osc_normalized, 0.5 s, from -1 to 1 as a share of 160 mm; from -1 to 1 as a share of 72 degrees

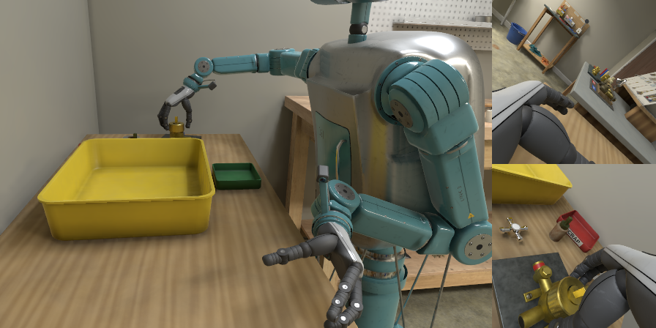R 511 -527 74, -1 0 -100, 96 29 -1, 61, tips 15 9 124, 21 85 126, 4 85 126. L 362 399 78, 88 46 -13, 47 -87 17, 96, tips 15 12 123, 21 -106 124, 4 -106 125. Base. Camera 522 797 390, -18 -93 -33, -98 18 4

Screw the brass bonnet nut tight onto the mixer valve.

[-0.006, -0.013, 0.000, -0.002, 0.002, 0.725, -0.26, 0.000, 0.000, 0.000, 0.000, 0.000, 0.000, 0.000, 0.000, 0.000, 0.000, 0.000, 0.000, 0.000, 0.000, 0.000, -1.00, 0.000, 0.000, 0.000, 0.000, 0.000, 0.000, 0.000, 0.000, 0.000, 0.000, 0.000, 0.000]
